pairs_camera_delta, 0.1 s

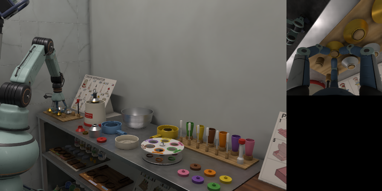R -607 122 1991, -1 98 21, 52 -17 84, 27, tips 0 -20 133, 19 11 133, -19 11 133. Base. Camera 567, 1 -98 -20

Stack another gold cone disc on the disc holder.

position x=+0 y=+1 z=+0 grip=-7 thumb thumb_x=+0 thumb_y=-1 thumb_z=-1 index index_x=-2 index_y=-1 index_z=-2 middle middle_x=+2 middle_y=-1 middle_z=-2 | base forward=+0 left=+0 turn_left=+0.0
